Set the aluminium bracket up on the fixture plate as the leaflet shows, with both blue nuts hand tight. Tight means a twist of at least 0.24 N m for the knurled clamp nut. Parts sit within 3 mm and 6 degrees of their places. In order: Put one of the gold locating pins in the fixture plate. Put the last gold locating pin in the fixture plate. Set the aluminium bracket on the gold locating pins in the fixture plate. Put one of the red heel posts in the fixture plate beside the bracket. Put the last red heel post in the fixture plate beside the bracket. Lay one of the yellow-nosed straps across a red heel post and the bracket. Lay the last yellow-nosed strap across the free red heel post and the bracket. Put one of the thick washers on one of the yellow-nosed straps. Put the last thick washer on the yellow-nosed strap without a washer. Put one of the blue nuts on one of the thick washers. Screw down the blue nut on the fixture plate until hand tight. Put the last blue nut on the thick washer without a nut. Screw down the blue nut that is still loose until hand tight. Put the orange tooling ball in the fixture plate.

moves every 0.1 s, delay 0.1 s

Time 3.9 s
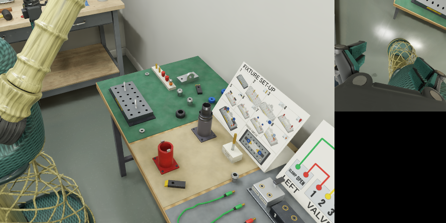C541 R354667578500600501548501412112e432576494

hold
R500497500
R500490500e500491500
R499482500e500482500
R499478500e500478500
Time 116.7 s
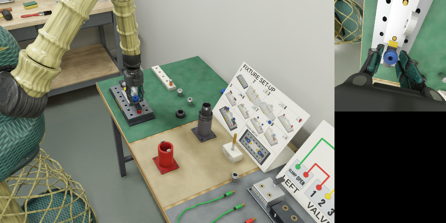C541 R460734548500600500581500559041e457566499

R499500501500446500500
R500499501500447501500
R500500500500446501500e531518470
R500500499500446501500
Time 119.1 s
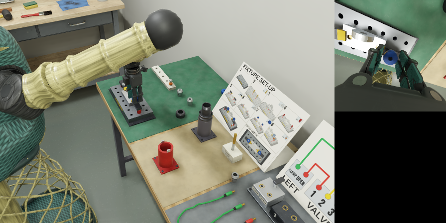C541 R460733548500600500566500425041e496604459

R500500501500491500500
hold
R499499500500500500483
hold
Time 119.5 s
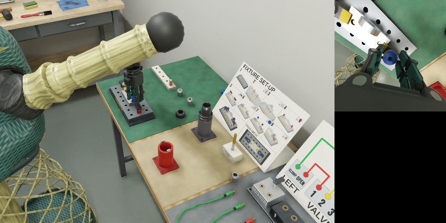C541 R460734548500600500577500436041e497604459

hold
hold
R499500500500505500500
R499500500500524500500
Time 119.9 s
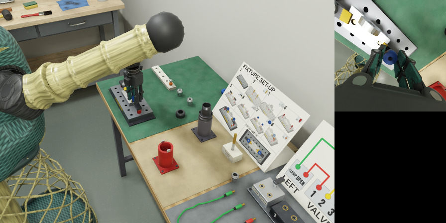C541 R460734548500600500576500435033e497604459

R499500500500542500500
R499500500500549499500
R499500500500550499500
R500500500500551500500
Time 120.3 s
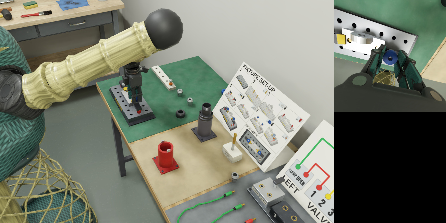C541 R460734548500600500535500406033e495602460

R500500500500551500500
R500500500499550500500
R499500500499550499500
R499500500499551499500
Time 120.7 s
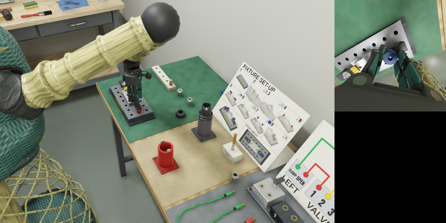C541 R460734548500600500460500408033e493598463

R500500500500551500500
R500500500500551500500
R500500500500552499500e489484514
R500500500499553499500
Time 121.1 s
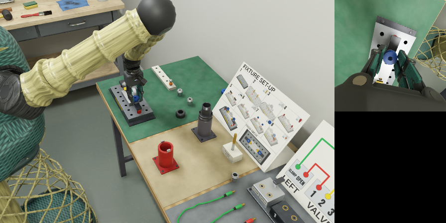C541 R460734548500600500404500472033e489591468

R500500500499553499500
R500500500500553499500
R500499500500553499500e483481518
R500499500499552499500
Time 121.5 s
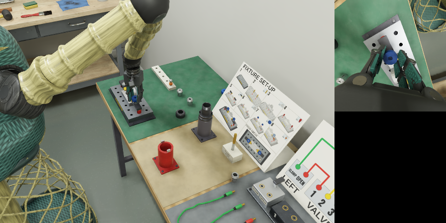C541 R460734548500600501413499550033e483584474

R500499500499553499500
R500499500499554499500
R500499500499553499500e473478527
R500499500499552499500
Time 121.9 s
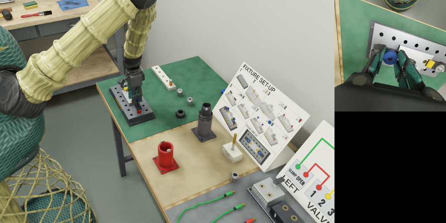C541 R460734548499600501476499597033e474576483

R500499500499553498500
R500499500498553499500
R500499500498553499500
R500499500499553499500
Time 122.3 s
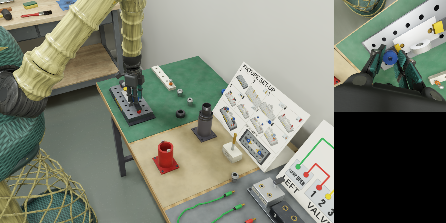C541 R460734548499600501544500590033e465570492

R499499500499553499500
R499499500499553499500
R500499499499553499500
R500499500499539499500
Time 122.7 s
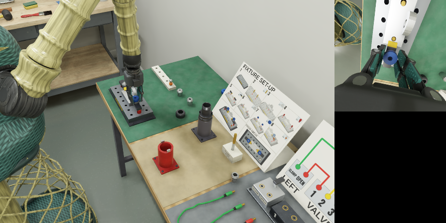C541 R460734548499600501596500530033e452565503

R500499500499517499500
hold
R500499500500500500500
hold
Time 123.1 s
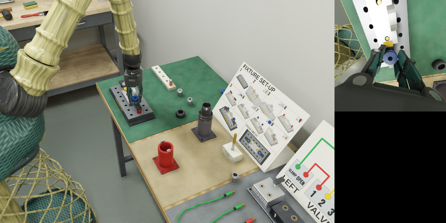C541 R460734548500600500600500495033e447564508

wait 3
R500499499
hold
hold
R500499499500500500514
R500499499500500500508
hold
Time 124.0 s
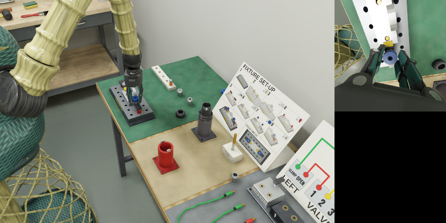C541 R460734548500600500600500495043e447564508

hold
R500500501500495500500
R500499500500475500500
R500499500500455500500
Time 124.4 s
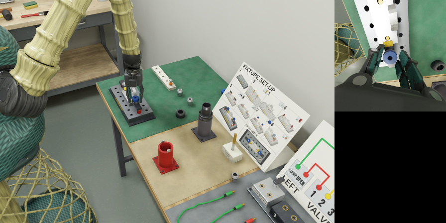C541 R460733548500600500599500511041e449564506

R500500500500447501500
R500501500500446501500
R500500500500446500500
R499499500501447500500e527513474
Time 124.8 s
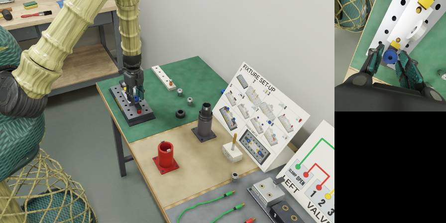C541 R460734548500600500560500580041e462568495

R499499500501447501500
R500500500500447501500
R501501500500447500500
R500500501500447500500e523519477
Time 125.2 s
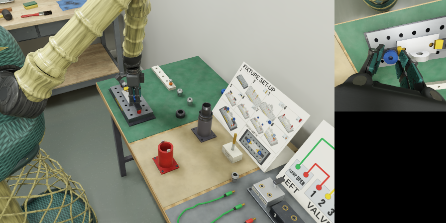C541 R461734547500600500483500599041e475577482

R498500501500446501500
R498500500500446501500
R500500500500447501500e517517482
R500500500500447501500
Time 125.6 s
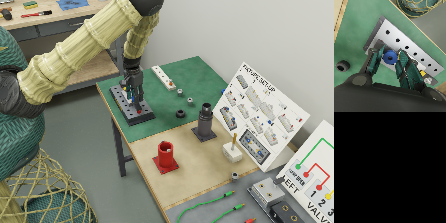C541 R460734547500600500417500555041e484585473

R499499501500447500500
R499500500501448500500
R500500500500449501500
R500500500500449501500
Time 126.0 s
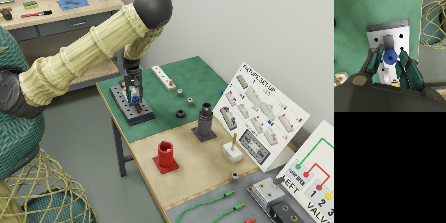C541 R460733548500600500402500479041e489592467

R500500500500449501500
R499500500500449500500
R499500501500449500500
R499500501500449501500
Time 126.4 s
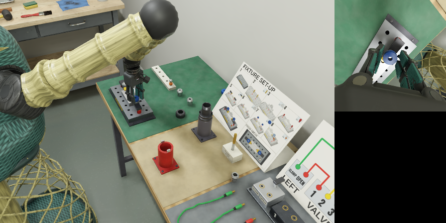C541 R460733548500600500445500417041e493597463

R500500500500448501500
R500500500500448500500
R500500500500449500500
R499499501500449501500
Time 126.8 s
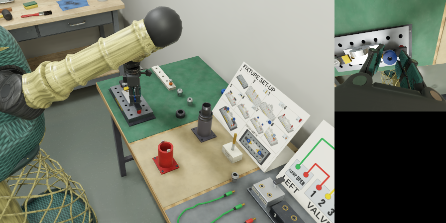C541 R460734548500600500520500402041e495602460

R499500500500448501500
R500500500500449500500
R500500500501459500500
R499500500500479500500
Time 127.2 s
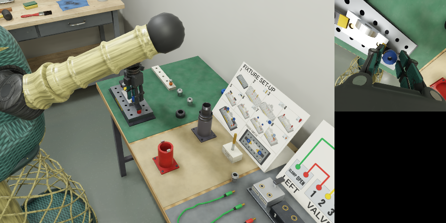C541 R460733548500600500580500440041e497605458

R499500500500494500500
hold
R500500500500500500483
hold
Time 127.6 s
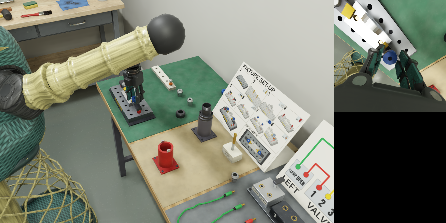C541 R460734548500600500583500444035e497606458

hold
hold
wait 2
R500500500500523500500e488477515
R500500500500545500500
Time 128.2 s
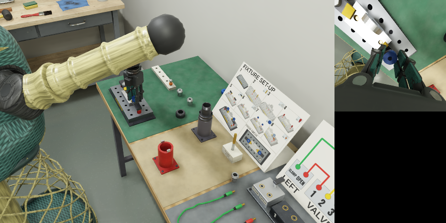C541 R460734548500600501575501434033e496602460

R500499500499553499500e488480514
R500499500499553499500
R500499500499552499500
R500499500499552499500
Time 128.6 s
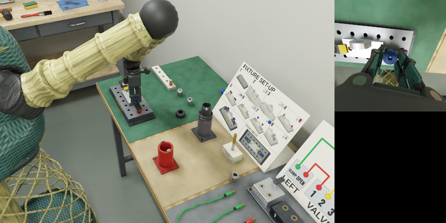C541 R460734548500600500505500400033e492595465

R500499500499552499500
R500499500499553499500e488483514
R500499500499553499500
R500499500500553500500
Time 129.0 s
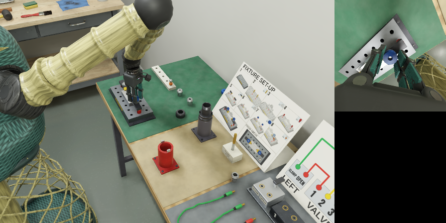C541 R460734548500600500432500426033e487589470

R500499500500553500500
R500499500499553499500e483481518
R500499500499550499500
R500499500499547499500e487486513
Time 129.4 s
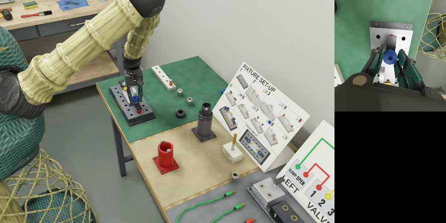C541 R460734548499600500400500496033e481582476

R500499500500545499500
R500499500500548499500
R500499500499553499500
R500499500499555499500
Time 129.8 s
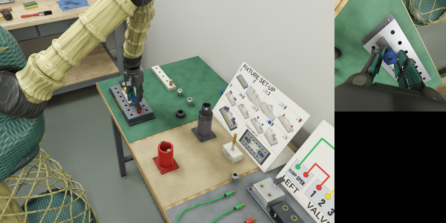C541 R460734548499600500424499565033e474576483

R500499499499555499500e468478531
R500499499499555499500
R500499499499555498500
R500499499499556498500
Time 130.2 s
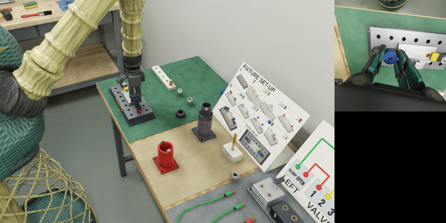C541 R460734548499600501496499600034e461568495

R500499499498556499500
R500499499498556500500
R500499499499555499500
R500499499499556499500
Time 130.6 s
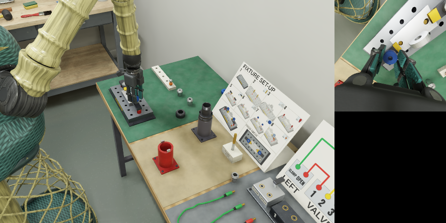C541 R460734548499600500563500577034e452565503

R500500499500554499500
R500500499499535499500
R500500499500513499500
hold
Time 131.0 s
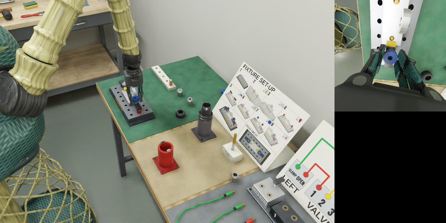C541 R460734548500600500597500525034e443563512

hold
R500500499499504500500
R500500500499509500500e500500500
R500500500500511500500
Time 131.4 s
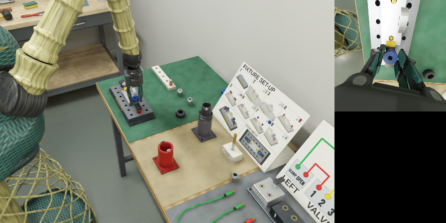C541 R460734548500600500598500518033e443563512

R500500499500510500500e503500497
R500500499500507500500
hold
hold
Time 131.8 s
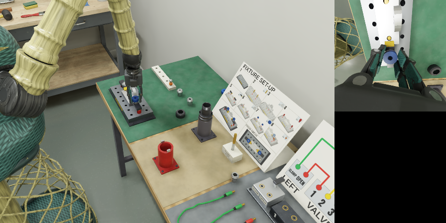C541 R460734548500600500600500508033e444563511

R500500500500500500515
R500500500500500500512
hold
hold
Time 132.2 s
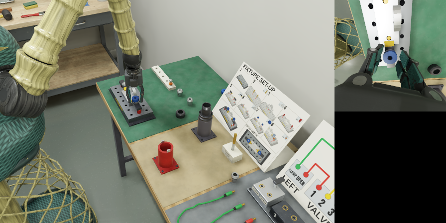C541 R460734548500600500600500507045e444563511

hold
hold
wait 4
R501488500
R505477502500497500507
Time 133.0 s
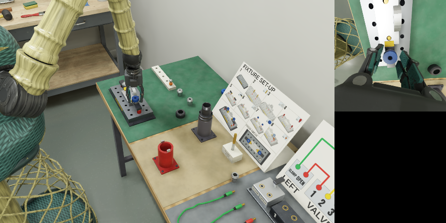C541 R460733548500600500600500507045e443562510

R520477506500486500500
R535485511500474500500
R545495515500466500500
R548502516500463500500
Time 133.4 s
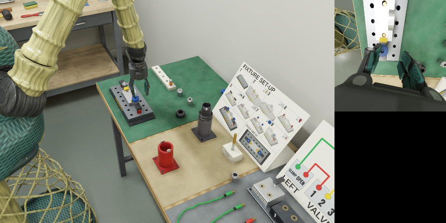C541 R471725551500600500594500534052e454563497

R547505516500463500500
R546506515500463500500
R546508516500462500500
R546509516501462500500
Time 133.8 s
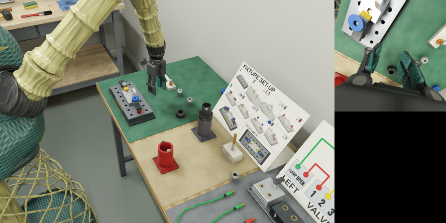C541 R492727558499600500561501580052e474577485

R546509516501462500500
R546508516501462500500e530538488
R545508516501462500500e526538492
R546508517501462499500
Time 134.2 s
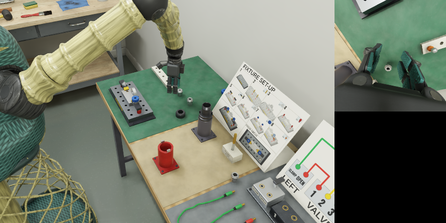C541 R513730565499600500507501600052e489595479

R546508516501462499500
R546508516501462500500
R545508517501463500500
R545508517501462500500
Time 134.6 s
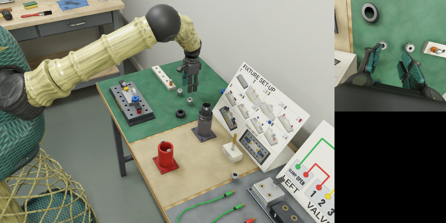C541 R533734571499600499452500588052e497613479

R545508517501462499500
R545509517501462499500
R545509518501462500500
R545509518501462500500
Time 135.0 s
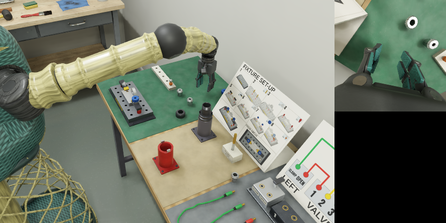C541 R554737577499600499412500547052e501631485

R544508518501463499500
R541507518501465499500
R532506515501472499500
R521505512501480499500
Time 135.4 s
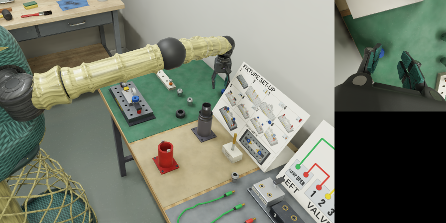C541 R572740583499600499400499500052e500645495

R511501508501489499500
hold
hold
hold
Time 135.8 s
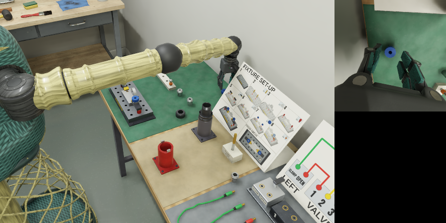C541 R578742585499600500402499482052e498652502

hold
hold
hold
R498499501
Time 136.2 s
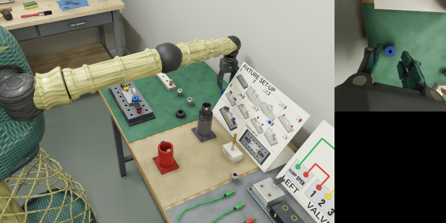C541 R578742586500600500402500482052e498652502

hold
R499499501
hold
hold
R500507500
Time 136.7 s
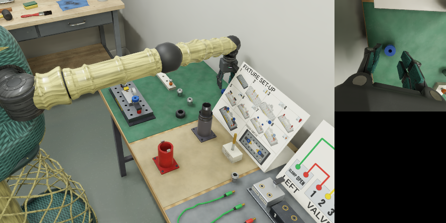C541 R577741586500600500402500482052e498652502

R500515500
R500520499
R501519499
R500516500
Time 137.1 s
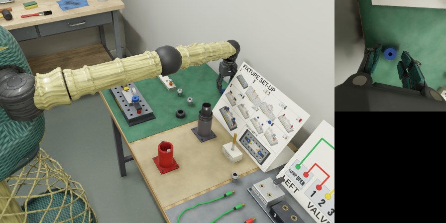C541 R578749586500600500402500482052e497657504

R499513500
R499506501
hold
hold
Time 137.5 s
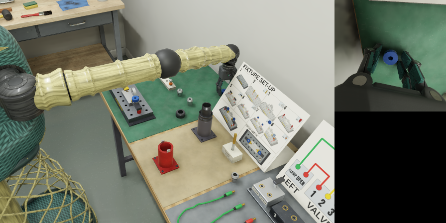C541 R578753586500600500402500482052e497660505

R499499500500500500460
R500500500500500500460
R500500500500500500460
R499499500500500500464
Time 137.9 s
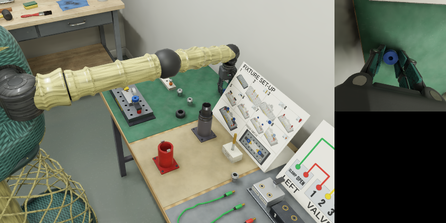C541 R578753586500600500402500482033e497660505

R499499500
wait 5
R500499499
hold
hold
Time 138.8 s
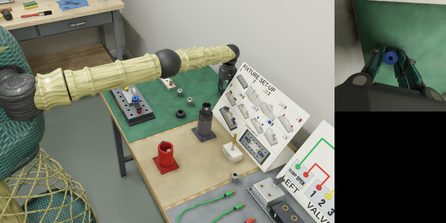C541 R578753586500600500402500482033e497660504

hold
R498486500
R495474500500499499500e504475491
R483468500500495500500e505464482
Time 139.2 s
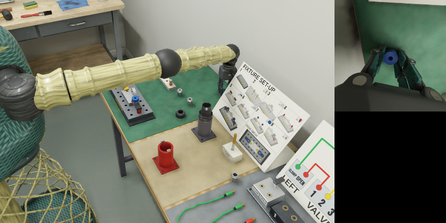C541 R578750586500600500402500482033e498655502

R469471499500489500500e507459474
R459478499500485500500
R454488499500483501500
R452493500500481502500
